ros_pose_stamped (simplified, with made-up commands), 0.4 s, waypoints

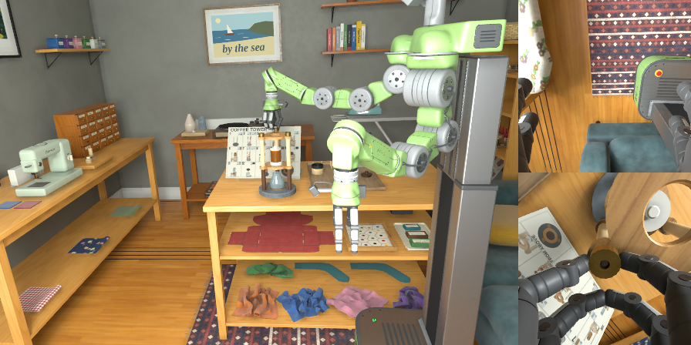R 613 -485 308, 1 1 -100, 47 88 1, 20, tips 17 -17 145, 18 18 146, -18 5 140, -18 -5 140. L 326 475 219, 0 0 -100, 0 -100 0, 126, tips 18 74 147, 18 -74 147, -18 -74 147, -18 74 147. Base. Camera 393 1386 685, 15 -94 -31, -99 -14 -5
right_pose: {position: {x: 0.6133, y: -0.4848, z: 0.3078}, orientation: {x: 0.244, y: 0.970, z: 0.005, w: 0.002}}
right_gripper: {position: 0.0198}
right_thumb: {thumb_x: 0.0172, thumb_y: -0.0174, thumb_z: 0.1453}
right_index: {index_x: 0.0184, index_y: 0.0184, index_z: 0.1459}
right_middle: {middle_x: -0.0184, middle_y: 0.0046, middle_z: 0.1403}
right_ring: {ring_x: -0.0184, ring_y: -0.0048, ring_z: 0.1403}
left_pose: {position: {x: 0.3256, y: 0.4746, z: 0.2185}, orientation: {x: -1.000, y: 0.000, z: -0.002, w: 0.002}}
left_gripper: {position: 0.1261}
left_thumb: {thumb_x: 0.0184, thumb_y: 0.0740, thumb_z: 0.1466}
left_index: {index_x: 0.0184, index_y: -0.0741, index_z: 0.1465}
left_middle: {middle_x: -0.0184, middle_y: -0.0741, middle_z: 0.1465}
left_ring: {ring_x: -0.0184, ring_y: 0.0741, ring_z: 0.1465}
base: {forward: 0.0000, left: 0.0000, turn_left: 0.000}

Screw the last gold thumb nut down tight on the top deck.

right_pose: {position: {x: 0.6068, y: -0.4900, z: 0.3096}, orientation: {x: 0.483, y: 0.875, z: 0.006, w: 0.001}}
right_gripper: {position: 0.0051}
right_thumb: {thumb_x: 0.0180, thumb_y: 0.0163, thumb_z: 0.1255}
right_index: {index_x: 0.0184, index_y: -0.0285, index_z: 0.1138}
right_middle: {middle_x: -0.0184, middle_y: -0.0250, middle_z: 0.1197}
right_ring: {ring_x: -0.0184, ring_y: 0.0253, ring_z: 0.1189}
left_pose: {position: {x: 0.3256, y: 0.4752, z: 0.2184}, orientation: {x: -1.000, y: 0.000, z: -0.003, w: 0.002}}
